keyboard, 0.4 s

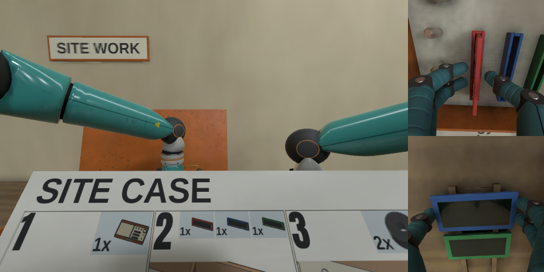R 199 279 267, -1 100 -1, -100 -1 -1, 105, tips 0 -63 146, 12 59 147, -12 60 147. L -84 252 365, 0 100 0, 1 0 -100, 22, tips 0 20 145, 12 -19 147, -12 -19 146. Base. Head 0 5. Camera 306, 0 9 100, 100 0 0

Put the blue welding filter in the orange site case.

R> a3 r65 w2 q2 x15 L> r65 s6 q4 z5 thumb 0 2 1 index 0 -1 0 middle 0 -2 0
